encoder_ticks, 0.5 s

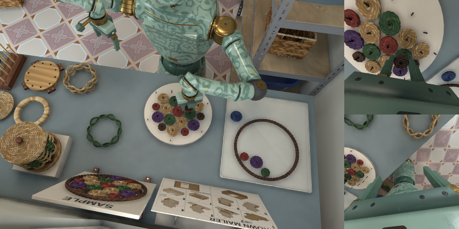R joints 147 51 -85 119 -102 136 -137, 397 -210 281, 1 0 -100, -33 -94 0, 110. L joints 97 48 -68 121 139 -134 -25, 478 204 84, 2 1 -100, -57 82 0, 39. Torso joints 154. Base. Camera 965 332 1140, -37 -16 -92, -37 93 -1
3719,2626,1077,3397,889,3592,489,110,3150,2596,1276,3426,3629,524,1767,39,154,0,0,2048

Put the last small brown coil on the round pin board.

3717,2626,1077,3398,889,3590,491,110,3168,2431,1233,3520,3645,533,1809,31,154,0,0,2048
